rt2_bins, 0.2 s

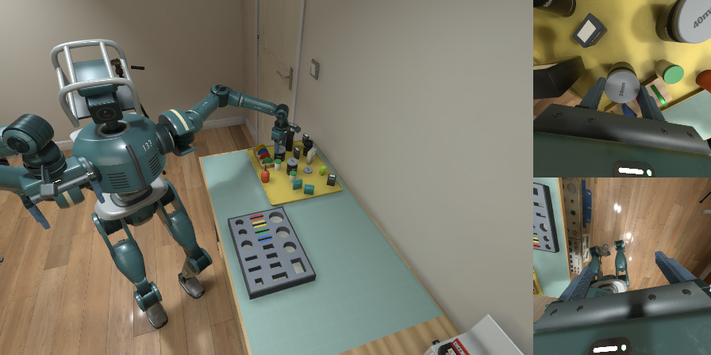R 355 -219 454, 0 0 -100, 0 -100 0, 110. L 133 706 74, 1 0 -100, 23 -97 0, 57. Base. Camera 1002 -220 984, -54 52 -66, 68 73 2

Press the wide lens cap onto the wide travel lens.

0 128 128 128 128 128 128 0 128 128 133 128 128 128 149 128 128 128
